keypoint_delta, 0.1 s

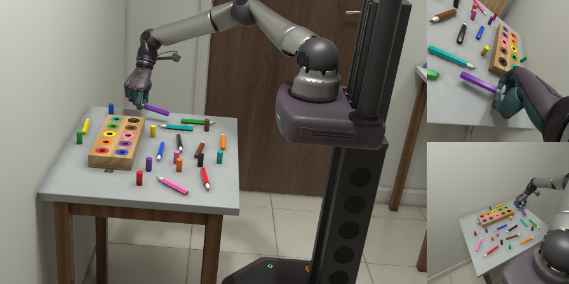R -184 754 1773, 1 100 0, -27 0 -96, 1, tips 17 35 106, 19 56 107, 6 44 63, -10 42 57, -22 42 51. Base. Camera 790, 3 44 90, 100 -8 0

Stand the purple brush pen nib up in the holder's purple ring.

R523463450452495513449494524t501504498i501495498m500500500r499501499l500500500 B500500500
